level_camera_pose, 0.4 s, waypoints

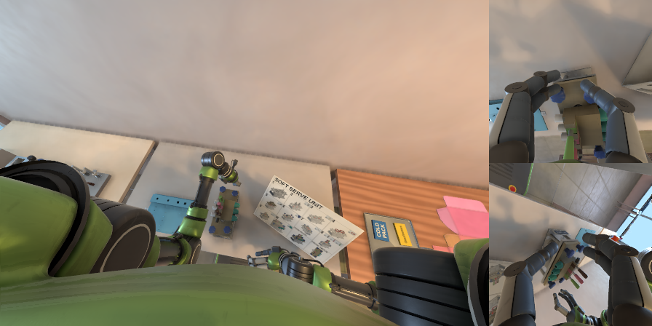R 42 781 7, -74 67 7, -63 -65 -42, 37, tips 0 -28 146, 12 26 147, -12 26 146. L -76 804 358, -3 99 16, 89 10 -45, 29, tips 0 24 145, 12 -23 147, -12 -22 146. Base. Camera 975, 0 86 51, 100 0 0
R511695252426567507437435458037t500500500i500500500m500500500 L481701340497599516589510455029t500500500i500500500m500500500 B500500500

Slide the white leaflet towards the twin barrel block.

R510695252426567507437435458037 L492705344497593538543535417030t500501500m500499500
